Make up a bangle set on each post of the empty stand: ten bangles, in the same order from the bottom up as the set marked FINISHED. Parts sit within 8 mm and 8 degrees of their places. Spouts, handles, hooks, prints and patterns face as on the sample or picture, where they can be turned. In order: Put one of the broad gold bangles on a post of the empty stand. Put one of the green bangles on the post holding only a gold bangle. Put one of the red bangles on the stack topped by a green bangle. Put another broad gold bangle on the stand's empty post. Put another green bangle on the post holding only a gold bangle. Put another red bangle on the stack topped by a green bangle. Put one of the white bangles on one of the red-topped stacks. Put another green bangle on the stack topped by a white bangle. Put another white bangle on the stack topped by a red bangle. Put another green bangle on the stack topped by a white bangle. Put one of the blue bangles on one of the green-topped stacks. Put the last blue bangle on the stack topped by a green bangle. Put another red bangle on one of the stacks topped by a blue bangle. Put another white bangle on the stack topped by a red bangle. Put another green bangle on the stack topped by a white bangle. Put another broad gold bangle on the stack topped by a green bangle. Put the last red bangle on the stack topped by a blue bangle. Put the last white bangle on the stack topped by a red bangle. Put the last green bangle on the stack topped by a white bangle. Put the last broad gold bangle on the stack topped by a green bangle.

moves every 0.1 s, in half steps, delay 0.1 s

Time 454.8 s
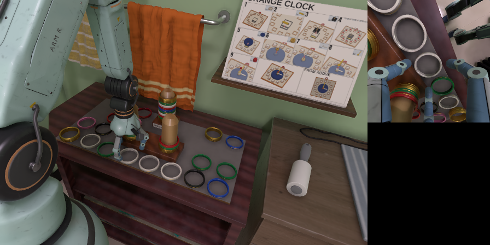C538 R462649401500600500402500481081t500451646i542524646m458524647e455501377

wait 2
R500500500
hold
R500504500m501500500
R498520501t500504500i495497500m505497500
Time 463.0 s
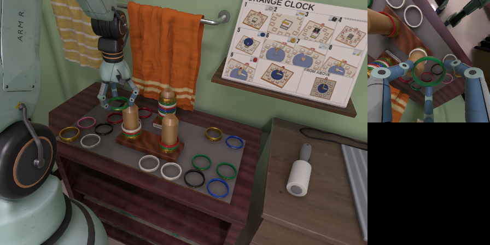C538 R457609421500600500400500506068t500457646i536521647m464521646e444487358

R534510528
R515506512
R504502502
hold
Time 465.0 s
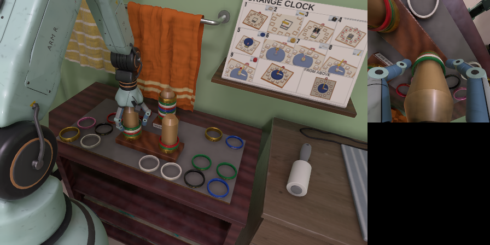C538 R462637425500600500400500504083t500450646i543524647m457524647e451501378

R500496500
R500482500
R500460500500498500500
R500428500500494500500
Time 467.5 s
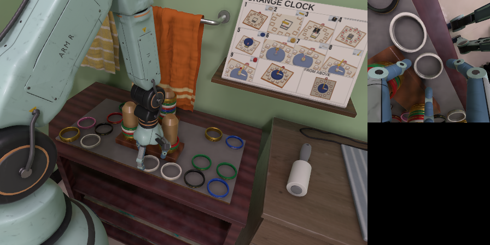C538 R482650393500600500402500481081t500451646i542524647m458524646e467503374

R500540500t500506500i493496499m507496499
R499536503t500505500i496497500m504497500
R498522501t500505500i496497500m504498500
R499510498t500502500i497498500
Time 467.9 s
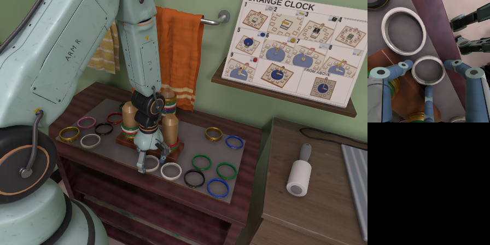C538 R482656394500600500402500481071t500456646i538522646m462522646e470509378

R501502497t500505499i492496498m507496499
R501480497500502500500t500509498i489494497m512494498
R500452500500506500500i489494498
R500418500500516500500t500508499
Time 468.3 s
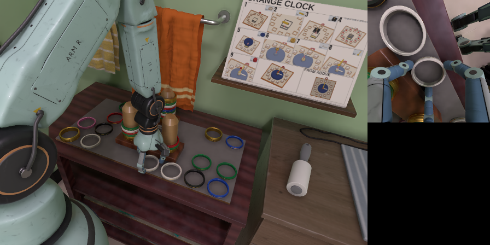C538 R482653393500600500402500482068t500457646i536521646m463521646e468505375

R499396498500524500500m511494498
R502388499500530500500
R505388504498536501500
R513392513498538501500
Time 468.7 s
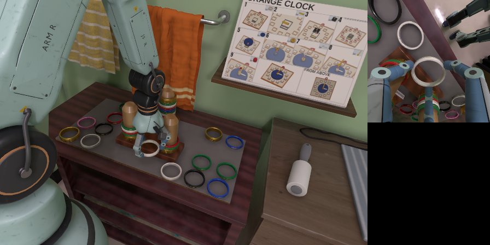C538 R482634393500600501400500498068t500457646i536521646m464521646e460492362

R526396526498538501500
R543416544498536501500
R558442560500532500500
R561476566500526500500
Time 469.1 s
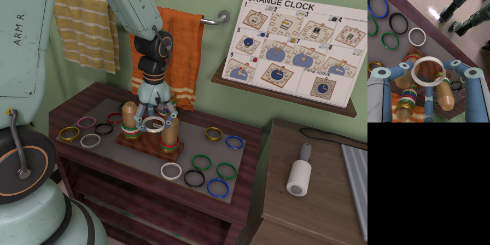C538 R487612399500600500403500526068t500457646i536521646m464521646e453485351

R553502556500518500500
R533512534500510500500
R515510512
hold
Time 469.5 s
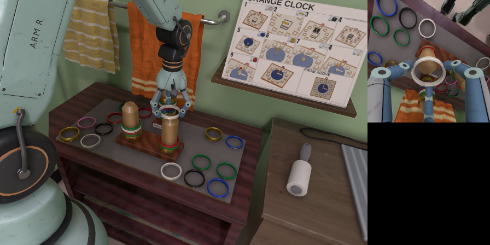C538 R498611410500600500408500540068t500457646i536521646m464521646e459490358

R500500500
hold
hold
R499518503
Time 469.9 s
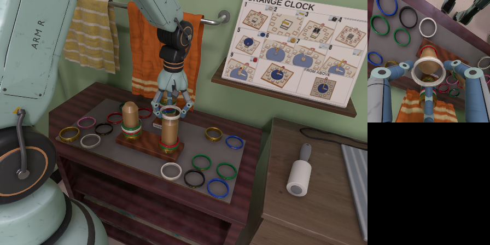C538 R498611410500600500408500540068t500457646i536521646m464521646e459490358

R499540503
R499570503
R501592502
R500594500
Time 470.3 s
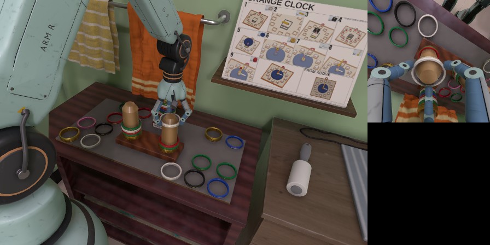C538 R498625411500600500408500540068t500457646i536521646m464521646e464496365

R500584500
R500556500
R500530500t500506499i492496499m508495499
R499514498t500502500i497499500m503498500
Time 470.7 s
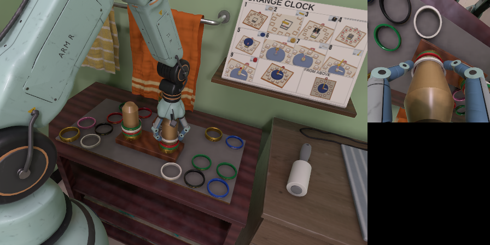C538 R499638411500600500408500540068t500457646i536521646m464521646e469503372

R499506498t500499500i501500500m499501500
R500502500t500497500i503501500m497502500
Rt500495500i504502500m496502500
Rt500493500i506504500m494503500
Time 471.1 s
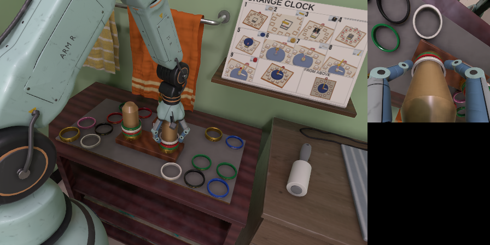C538 R498639411500600500408500540075t500454646i539522647m461523646e469503372

Rt500495500i505503500
Rt500498500
R500496500
R500480500
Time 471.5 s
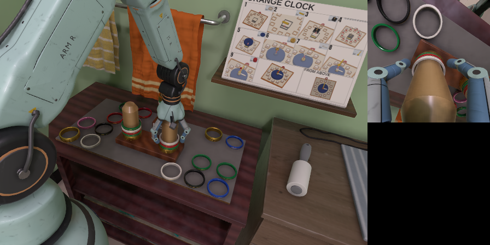C538 R498639411500600500408500540084t500450646i543525647m456525646e469503372

R500460500500502500500
R499428498500508500500
R502408496500514500500
R520414490500516500500
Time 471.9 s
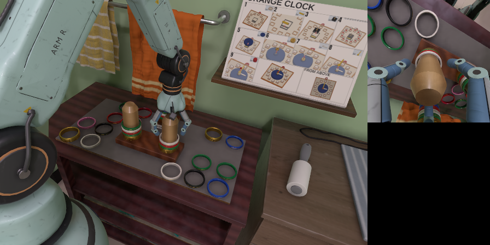C538 R499625411500600500411500545085t500450646i543525647m456525646e464496365

R543434483498516501500
R572460472498520501500
R595480463500524500500t500501500i499499500m501499500
R601504459500524500500t500505500i494497500m506497500
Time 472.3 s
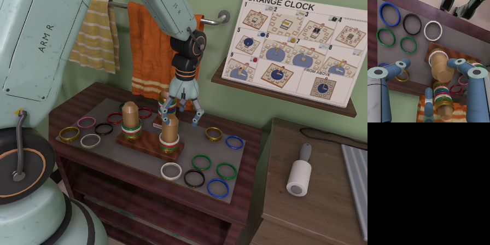C538 R513614405500600500419500558084t500450646i543525647m456525646e467493359

R601522459500524500500t500501500i499500500m501500500
R596540462500524500500m500500501
R588554464499524498500t500499500i502501500m499501500
R581568467499524498500
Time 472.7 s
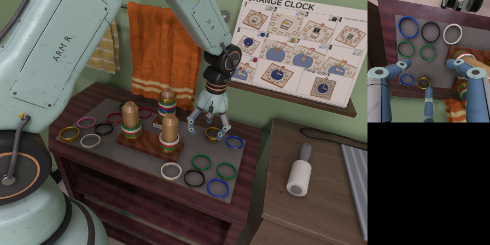C538 R532620397499600500429499570081t500451646i542524647m458524647e477499359

R574578471499524498500
R564588475501522497500
R555592478501518497500
R538578486501514497500
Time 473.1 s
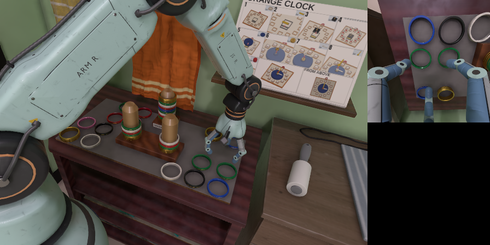C538 R547638391499600500442500581081t500451646i542525647m458525646e492512361

R524560490499510498500
R511536495
R503516498
R500504500502500499500
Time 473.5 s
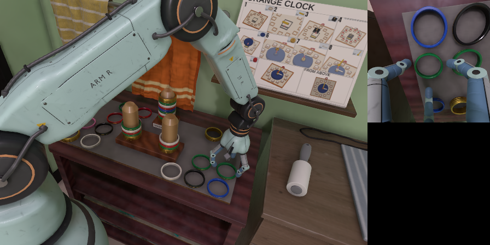C538 R552650389500600499447500585081t500451646i542525647m458525646e500522363

hold
hold
R500520500m500499500
R500540500t500504500i495497500m505497500
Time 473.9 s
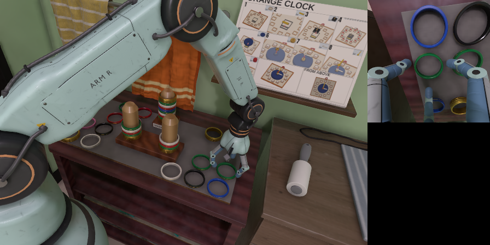C538 R552651389500600500447500585081t500451646i542525647m458524646e500523363

R500538500t500505500i496497500m504497500
R501522502t500505500i496497500m504497500
R498510501t500505500i496498500m504498500
R497502499i495497500m505498500
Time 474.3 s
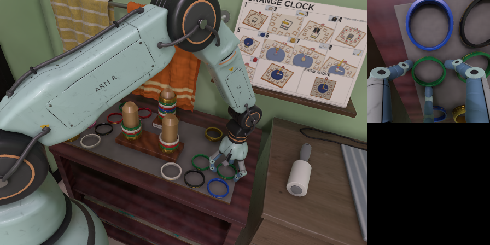C538 R552657389500600500447500585071t500457647i539522646m462521646e502527364

R497488499t500506499i490495499m509495499
R493468504t500508498i488493497m512493497
R480438510
R466416514500498500500
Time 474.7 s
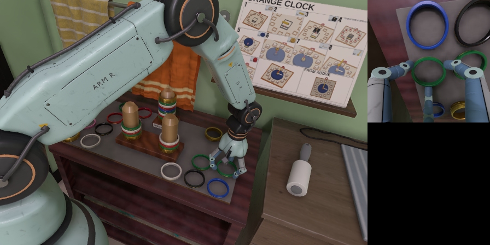C538 R551652390500600500447500585068t500458646i537521646m464520646e501524363

R454410517i489494498
R444414520498498501500
R439418526
R432424528500498500500
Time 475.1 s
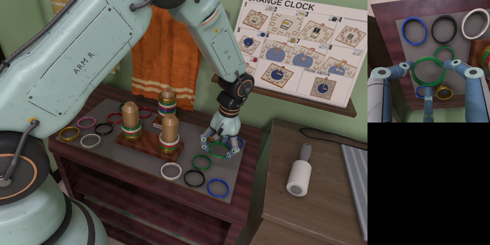C538 R540633394500600500446500584068t500458646i537520646m464520646e489509362

R427430531500496500500
R423436531
R418444534499498503500
R415452534499498503500
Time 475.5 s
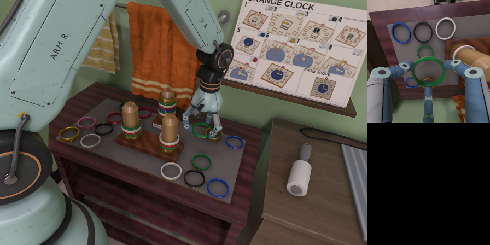C538 R524618400501600500444501583068t500458646i537520646m464520646e475497359

R412462536
R412474536501498502500
R427490531
R446502524
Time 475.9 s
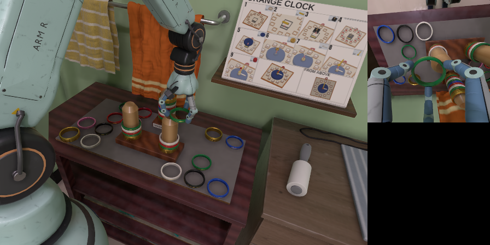C538 R503610409501600500443500582068t500458646i537520646m464520646e461490358

R471504513
R487502506
R495502503
hold
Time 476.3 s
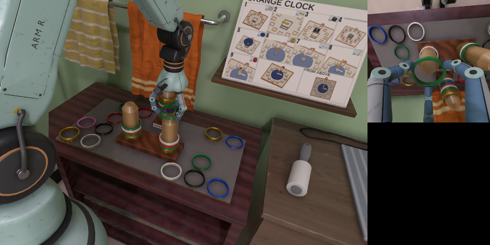C538 R499611411500600500443500582068t500458646i537520646m464520646e459490358

R500500500500498500500
hold
R502502499
R502516499
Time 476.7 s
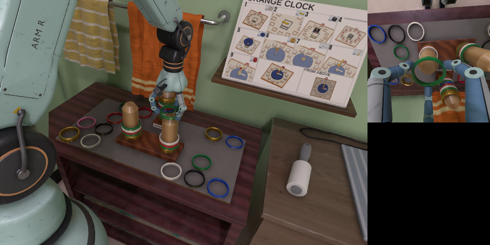C538 R498611411500600500442500582068t500458646i537520646m464520646e459490358

R502534499
R502562499
R503584501
R501588502
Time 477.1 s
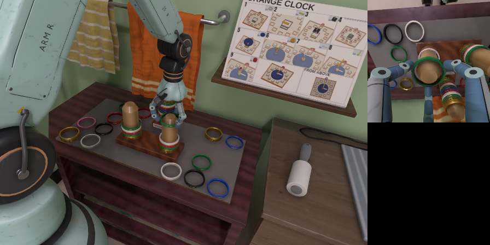C538 R499624411500600500442500582068t500458646i537520646m464520646e464495365

R500578500
R499554498
R499528498t500506499i492496498m508496498
R500512500t500502500i497498500m503498500
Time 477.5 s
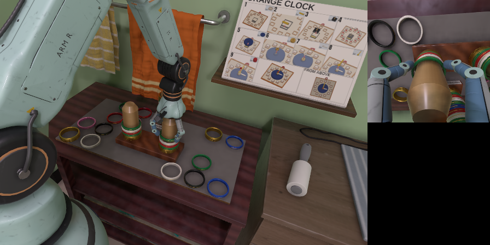C538 R499636411500600500442500582068t500458646i537520646m464520646e468501370

R500506500t500499500i501501500m499500500
Rt500497500i503502500m497501500
Rt500495500i504502500m496502500
R500500500t500493500i506504500m494504500
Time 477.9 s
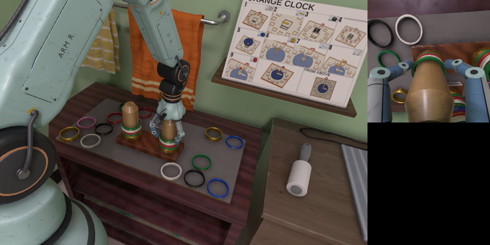C538 R499637411500600500442500582075t500454646i540522646m461521646e469502371

Rt500495500i504503500
hold
R500496500m499501500
R500480500
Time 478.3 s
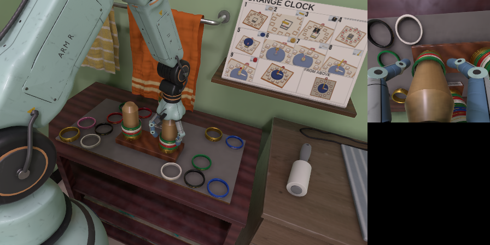C538 R499637411500600500442500582084t500450646i544525646m456525646e469502371

R500458500
R499426498
R502404496
R519408481500498500500
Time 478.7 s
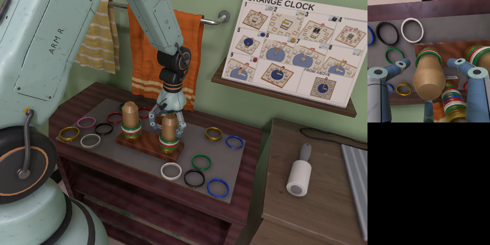C538 R499625410500600500442500582084t500450646i544525646m456525646e465497366

R540430461
R560462442498498501500
R575492431t500501500i499500500m501500500
R580516427498498501500t500505500i494497500m506497500
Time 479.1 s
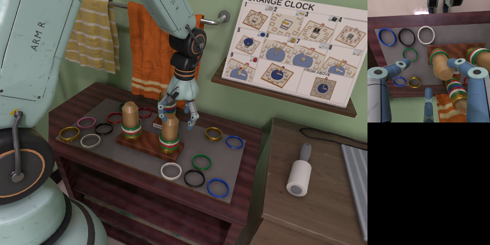C538 R509612401500600500441500581084t500450646i544525646m456525646e463490356

R578534428t500501500i499500500m501500500
R573548432499498498500
R570560434t500499500i502501500
R565570441499498498500i501500500
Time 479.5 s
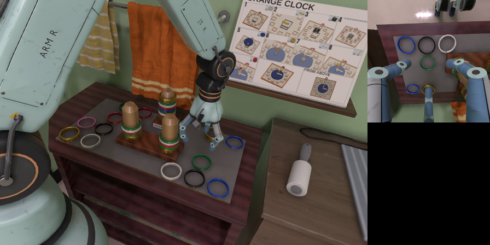C538 R526620385499600500440500580081t500451646i542524646m458524646e473493354

R559578447499498498500
R551586452499498498500
R543590459
R531580469
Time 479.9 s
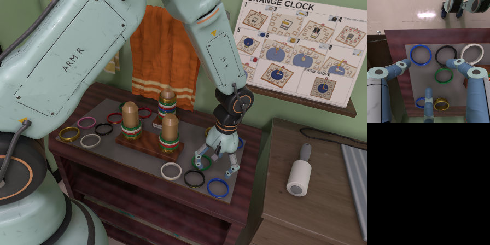C538 R539641373499600500439500579081t500451646i542524646m458524646e492507354

R521560480501498497500
R510536489
R502518496
R498506501500500500500
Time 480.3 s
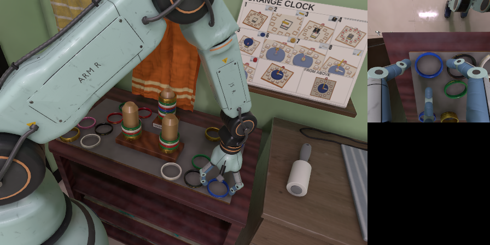C538 R542649370500600500438500578081t500451646i542524646m458524646e497513355

hold
hold
hold
R500520500t500502500i497499500m503498500
R500540500t500506500i492496500m507496500
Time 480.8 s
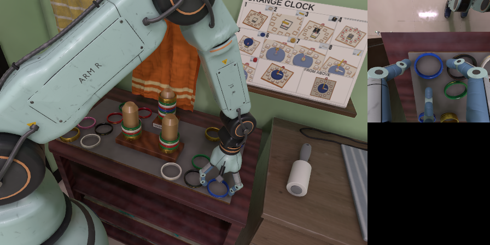C538 R542650370500600500438500578081t500451646i542524646m458524646e497513355

R500536500t500505500i496498500m504497500
R500522500t500505500i496497500m504498500
R500510500t500502500m502499500
R500502500t500505499i493496499m507496499
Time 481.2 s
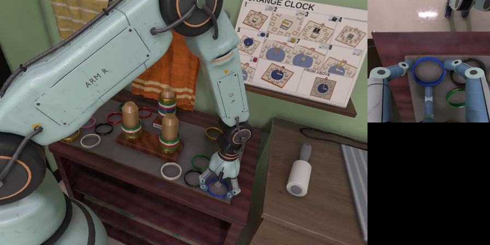C538 R541657370500600500438500578071t500456646i537522646m462522646e501518356

R498488501t500508499i488494498m511493498
R494468506500502500500t500508499i488493498m512493498
R483438515500506500500i489494498
R474414526500512500500
